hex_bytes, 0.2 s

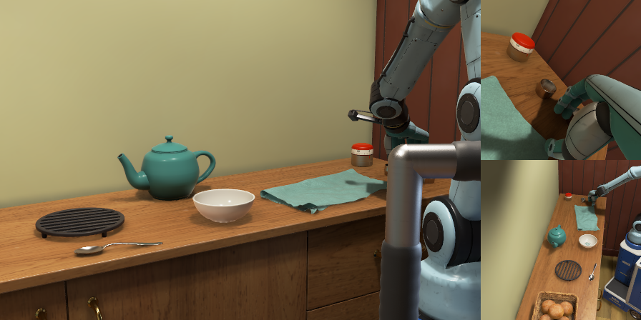R 408 401 1653, 9 99 13, 55 -15 82, 46, tips 18 24 148, 28 87 149, 7 87 149, -12 48 79, -26 46 71. Camera 433, 0 22 98, 100 1 0

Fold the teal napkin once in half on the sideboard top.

8187F673F8008008009B1800800800800800800800800800800800800800800800
